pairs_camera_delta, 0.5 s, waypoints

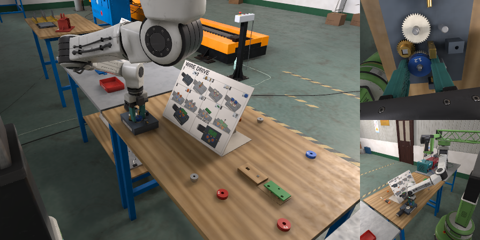R -195 -15 1233, 0 85 52, 78 -32 53, 38. Base. Camera 695, 0 -85 -52

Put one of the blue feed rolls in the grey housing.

position x=+0 y=+1 z=+1 grip=+15
